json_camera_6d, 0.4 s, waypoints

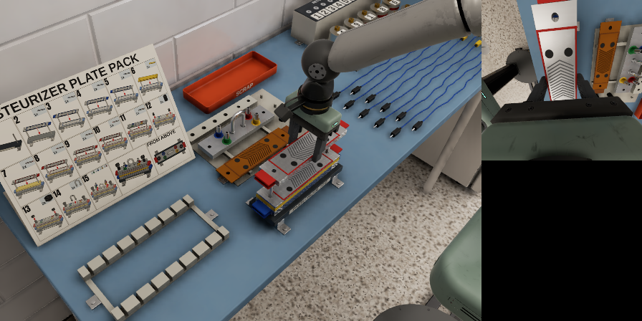R 139 -28 992, -4 68 73, -70 -54 47, 58. Base. Camera 1724, 4 -68 -73
{"arm": {"position": [0.139, -0.028, 0.992], "rotation": [-0.714, 0.489, -0.501, -0.699, -0.542, 0.467], "gripper": 0.058}, "base": [0.000, 0.000, 0.000]}

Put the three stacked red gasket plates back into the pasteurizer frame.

{"arm": {"position": [0.138, -0.018, 1.003], "rotation": [-0.712, 0.488, -0.505, -0.701, -0.544, 0.462], "gripper": 0.048}, "base": [0.000, 0.000, 0.000]}
